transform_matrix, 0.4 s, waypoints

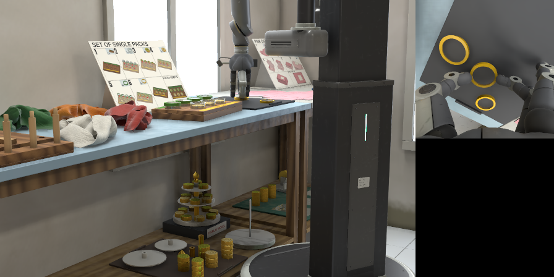R 552 16 35, -4 2 -100, 89 -45 -4, 48, tips 0 -39 161, 30 112 167, 0 33 160, -30 112 167. Base. Camera -1518 1248 277, 87 -45 -17, -46 -89 -1
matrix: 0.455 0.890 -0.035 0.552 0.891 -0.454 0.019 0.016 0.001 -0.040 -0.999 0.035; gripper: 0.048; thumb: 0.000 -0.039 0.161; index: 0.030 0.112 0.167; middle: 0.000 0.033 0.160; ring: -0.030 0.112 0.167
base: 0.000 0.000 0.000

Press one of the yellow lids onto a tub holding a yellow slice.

matrix: 0.501 0.866 0.007 0.518 0.866 -0.501 -0.003 0.058 0.001 0.008 -1.000 0.083; gripper: 0.033; thumb: 0.000 -0.034 0.159; index: 0.030 0.101 0.174; middle: 0.000 0.027 0.159; ring: -0.030 0.101 0.174
